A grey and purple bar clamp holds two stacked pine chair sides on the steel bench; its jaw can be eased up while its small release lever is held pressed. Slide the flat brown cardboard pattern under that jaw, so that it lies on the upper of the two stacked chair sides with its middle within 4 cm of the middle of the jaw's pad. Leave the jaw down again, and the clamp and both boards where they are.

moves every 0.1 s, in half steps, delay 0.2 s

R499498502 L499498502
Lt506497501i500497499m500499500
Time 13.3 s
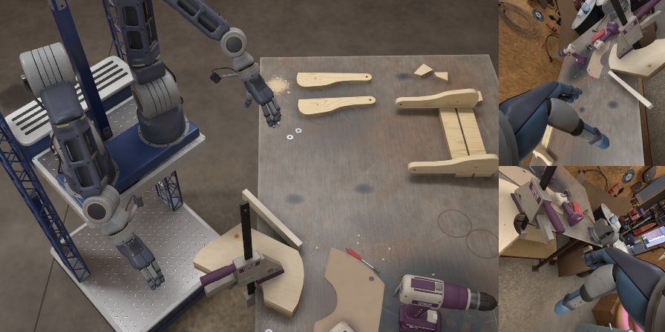C551 R422808424500600500569500428081t513490603i518589604m503590605r489590602e382696485 L494783531500600500431500572081t513510603i518411604m503411605r489410602e413695576

Lt531478501i501492497m500492499r500497499
Lt548452489i503480488m500481496r499489496
Lt542431472i504474481m500470487r497477488
Lt509426461i504477481m500472483r496475483
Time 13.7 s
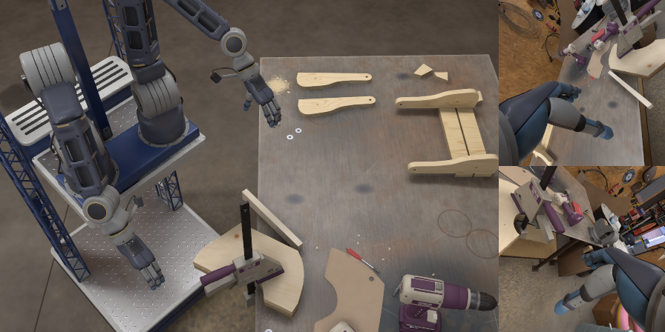C551 R423808424500600500569500428081t513490603i518589604m503590605r489590602e382696485 L494783531500600500431500572081t533499605i518406602m503405605r489408602e413695576

Lt488448470i502486487m500485490
Li501496496m500492493r499493493
Lt491492496i499500500m500497497
Lt495504504i494520515m500518512r500508507
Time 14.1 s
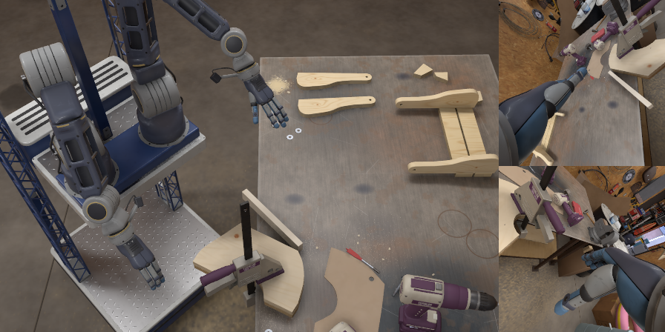C551 R423807424500600500569500427081t513490603i518589604m503590605r489590602e382696485 L494783531500600500431500572029t557420566i522383585m503375590r486382585e413695575

Lt492517510i492548522m500564514r502545517
Lt484529509i494565515m501585484r505577497
Lt475536500i498551504m502563463r506571464
Lt476531494i500527498m501526466r503538457
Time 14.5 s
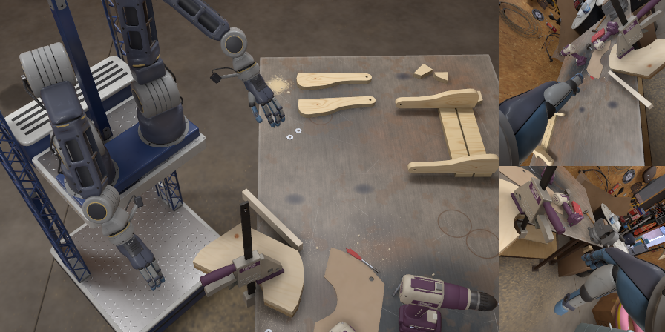C551 R423807424500600500569500427081t513490603i518589604m503590605r489590602e382696485 L494783531500600500431500572000t545426573i515416606m503418605r487411600e413695576

Lt485519495i501510498
Lt492510499i500504499m500502494
Lt496504498i500504499m501501495r500500497
Rm500499500 Lr500500498
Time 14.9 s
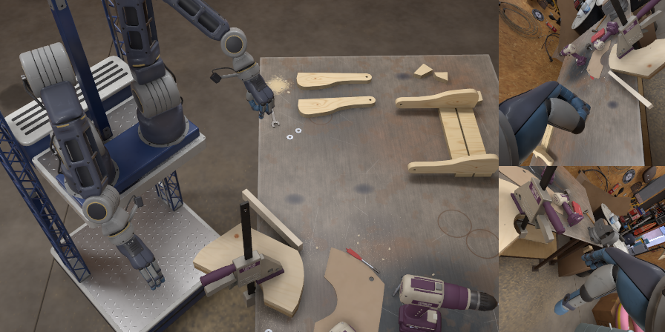C551 R423807424500600500569500427081t513490603i518589604m503590605r489590602e382696485 L494783531500600500431500572000t520460569i514455606m505463567r492466558e413695576

Ri498500500m500484499r500491501 Li501503499m500500498
Ri496500500m500463488r500464495
Ri496500500m501453468r502447472 Li500501500
Ri497500500m502466463r502458456 Li500501500
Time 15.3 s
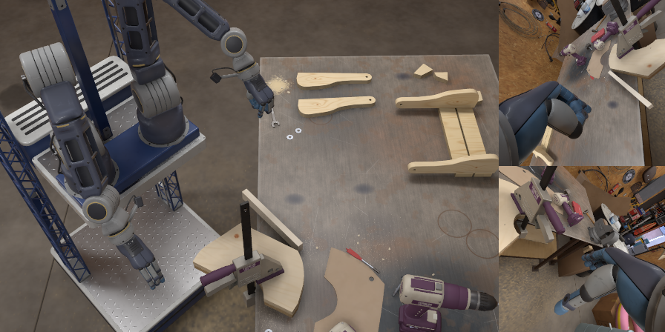C551 R423807424500600500569500427081t513490603i517589604m503579605r489583603e382696485 L494783531500600500431500572000t517462567i515459605m505464562r492467556e413695576

Rr502482464
Rr501497483 Li500501500
Rm500499494r500499494
Rt500501500i500499500m500500496r500500496 Li500499500
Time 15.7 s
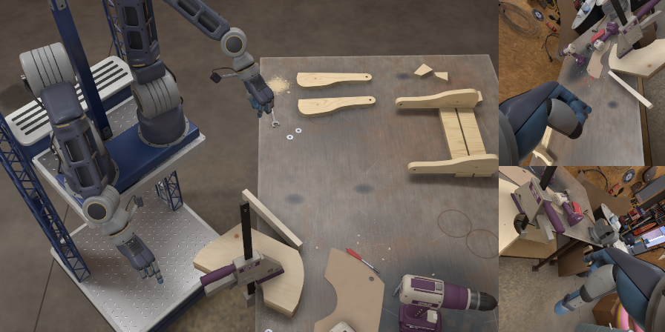C551 R423807424500600500569500427061t513490603i513589604m505537567r491534561e382696485 L494783531500600500431500572000t517463567i515460604m505464562r492467556e413695576

R496502502502504504500t500512501i500489501 L504504493
R495506504505512508500t500509501i500491501 L515514479499498497500
R496510507508516510500t500507501i500492501r500500499 L523520470498496496500e539492468
R496514507509516512500 L524520468i500499501e539492456
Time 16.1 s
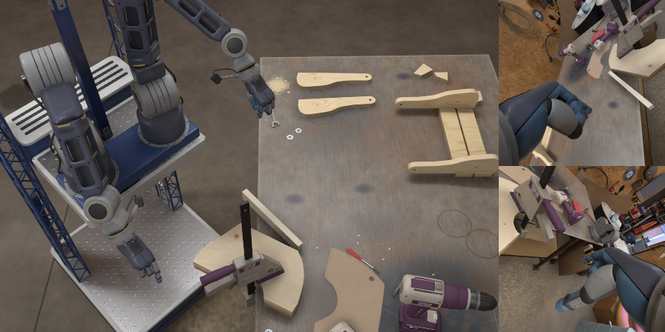C551 R422808424498600501567502426051t513496604i513582605m505537563r491534556e382696484 L495784530500600500431500572000t517463567i515461604m505464562r492467556e414695575

R494514506510516514500t500510501i500490501m500500498r500500498e479506473 L524520468497498498500e539494451
R495510504506518513500t500501500i500499500m500500499r500500499e483504475 L526522466497498498500e539494437
R493508503504520512500t500512500i500489500m500500499r500500499e504502490 L526522466498496496500i499499500e533494405
R496508502500520512500t500498499i500504499m500500501r500500501e520504498 L528520466496496495500
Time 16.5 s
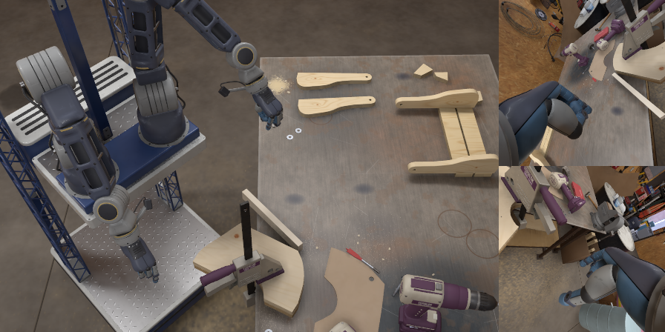C551 R421811425490599509557513419039t513504605i513573606m505537562r491534555e381697482 L501789522502600498430502571000t517463567i515461604m505464562r492467556e422693566

R496508502500520512500t500497499e519504495 L531520465496496495500
R494508501496524514500 L536524457496496495500i500501500
R494508499489532517500 L549538441495494492500
R495508492481538516500 L561550425494492491500i500500501e553558354
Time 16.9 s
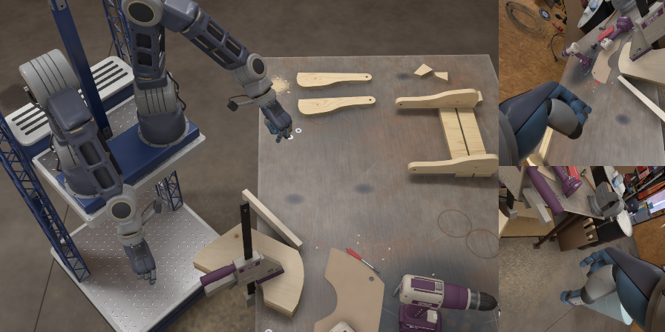C551 R420813425482598511542518411040t513504604i513575605m505537562r491534555e383697480 L508794514504600497428506569000t517463567i514460604m505464562r492467556e428693543

R500504488469540512500 L565552418493492493500e554568367
R508502491468540499500 L565552418493492493500e548572388
R522506499479540477500 L566552421494492491500
R529512506490542459500 L564552420494494491500
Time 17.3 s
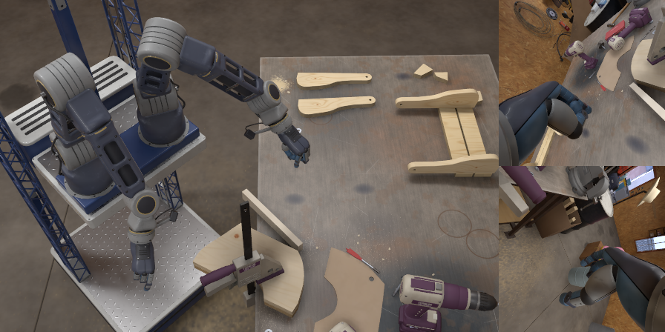C551 R420814423475597501515505401042t513502604i513577605m505537562r491534555e391699479 L521805498509599493425512565000t517463567i515461604m505464562r492467556e439704513

R532514513494542452500 L564550420493494493500
R533514516497544451500 L564550420493492493500
R532512517500544451500 L565550418494492491500
R529514518503544450500 L565552418494492491500
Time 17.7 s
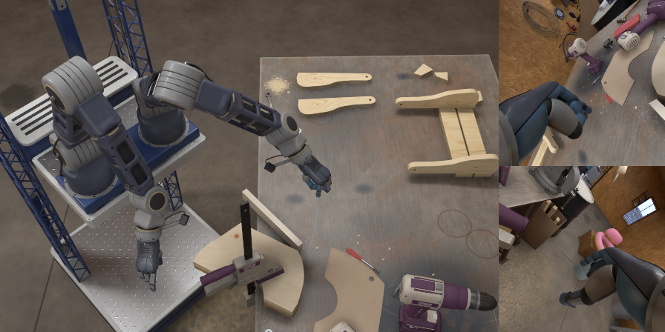C551 R427817424503600497485497401042t513502604i513577605m505537562r491534555e395701478 L535816481515598489422518560000t517463567i515461604m505464562r492467556e448720495

R529514518506544449500 L564552420494492491500
R529512518506544449500 L566550421494492491500
R528512520507546450500 L565550418494492491500
R525514520509548451500 L565550418494492491500
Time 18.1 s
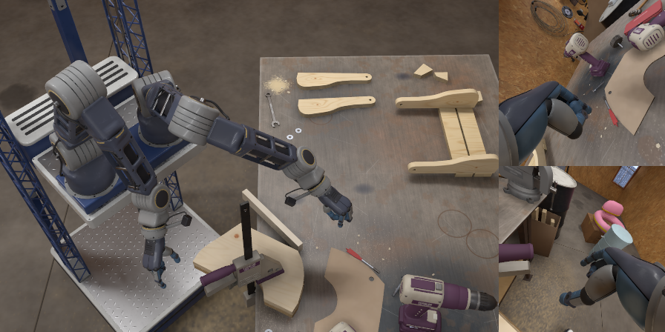C551 R435820427537593493456511411042t513502604i513577605m505537562r491534555e397702476 L550828463521597486420525555000t517463567i515461604m505464562r492467556e455738484

R525512520513548452500 L565550418495494492500
R525512520516546451500 L561552427494494494500
R528514520518546452500 L547558447e545582507
R529514518518548455500 L532552468e538564511
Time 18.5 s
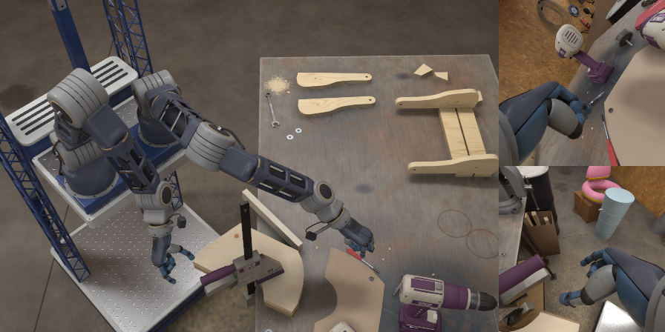C551 R442823431563576483437537432042t513502604i513577605m505537562r491534556e398705472 L564839445526595484419531550000t517463567i515461604m505464562r492467556e463757480

R529512518521550454500 L516526486e517536506
R529512518523550455500 Le506512501
R530512516525548456500
R534514514526548457500
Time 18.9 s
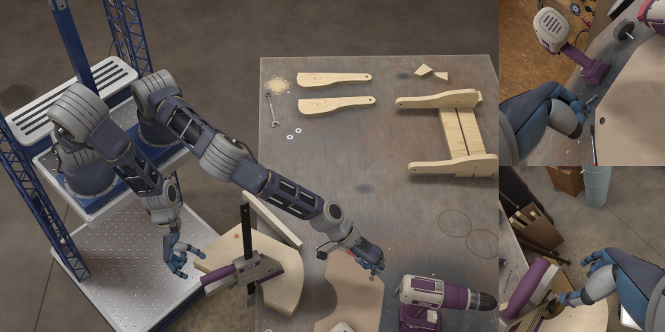C551 R449825434576555467436567463042t513502604i513577605m505537562r491534556e398708464 L570848439527595483419532549000t517463567i515461604m505464562r492467556e471770481

R534514514530550460500
R533514516531550461500
R532512517533550462500e488540448
R528510515530542467500
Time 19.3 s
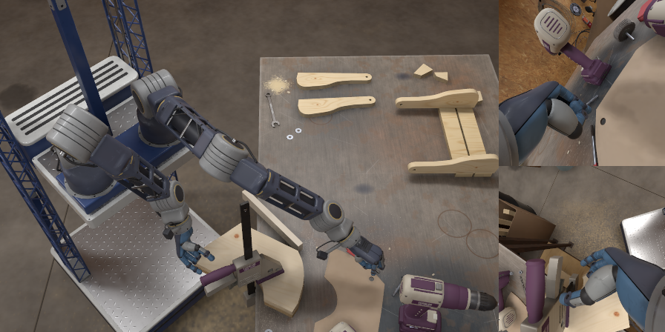C551 R456828437576541449453588500042t513502604i513577605m505537562r491534556e398714455 L570848439528595483419532549000t517463567i515461604m505464562r492467556e471770481

R514504508518524483500
R502500504
hold
hold
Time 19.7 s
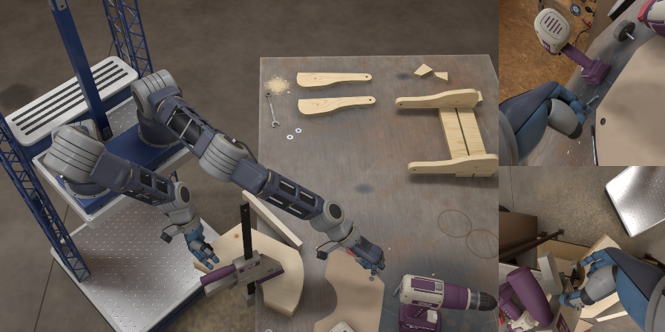C551 R460830438569537438472593525042t513502604i513577605m505537562r491534556e396721447 L570848439528595483419532549000t517463567i515461604m505464562r492467556e471770481

hold
hold
R496496502 L499496502
hold
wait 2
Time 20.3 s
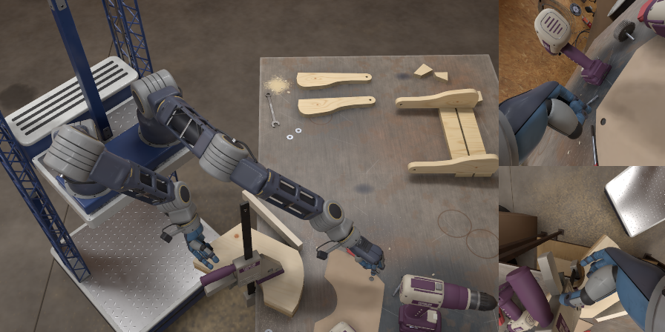C551 R460830439569537438472593525042t513502604i513577605m505537562r491534556e396721447 L570848439528595483419532549000t517463567i515461604m505464562r492467556e471770481

L501514506
L504532509500498500500
L506542513
L505540510
L502534508
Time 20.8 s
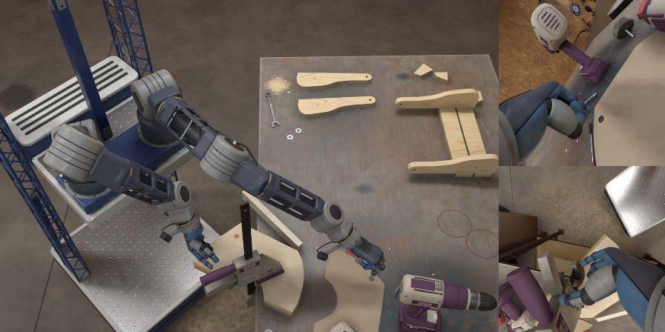C551 R460830439569537438472593525042t513502604i513577605m505537562r491534556e396721447 L571851440528595483419532548000t517463567i515461604m505464562r492467556e471773481

L500524504
L499516502
L498516503
L494516506
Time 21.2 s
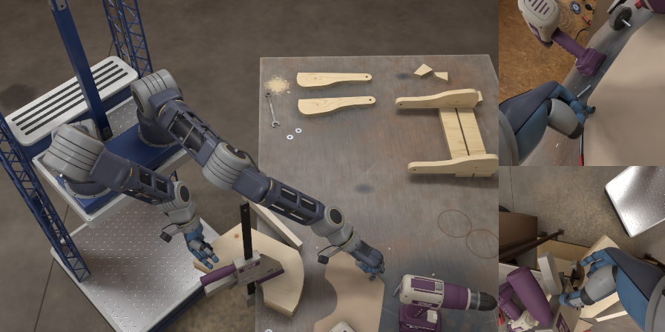C551 R460830439569537438472593525042t513502604i513577605m505537562r491534556e396721447 L572857441528594483419533548000t517463567i515461604m505464562r492467556e472779481

L490516508
L484518514i499498501
L478516520i499498501
L475516525
